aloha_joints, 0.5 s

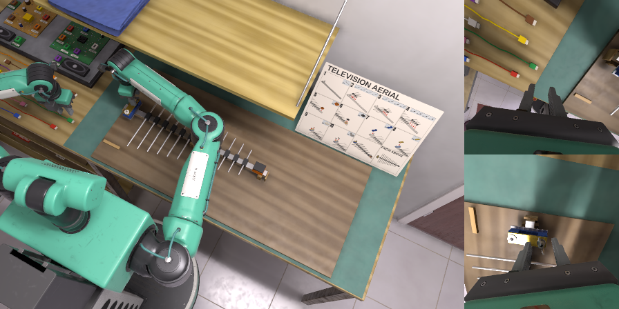R joints 89 -12 -89 68 -92 91 -30, 547 213 94, 0 0 -100, 95 33 0, 40. L joints 87 87 -81 136 -87 93 -112, 371 384 121, 2 0 -100, 33 -95 1, 28. Torso joints 566. Base. Camera 8 -413 1343, 37 15 -92, 45 -89 4
[1.513, 1.525, -1.419, 2.382, -1.517, 1.625, -1.950, 0.25, 1.553, -0.205, -1.547, 1.184, -1.598, 1.592, -0.515, 0.36, 0.566, 0.000, 0.000, 0.000]

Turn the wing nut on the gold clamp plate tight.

[1.517, 1.524, -1.415, 2.382, -1.512, 1.630, -1.950, 0.25, 1.562, -0.207, -1.553, 1.180, -1.587, 1.593, -1.624, 0.36, 0.564, 0.000, 0.000, 0.000]
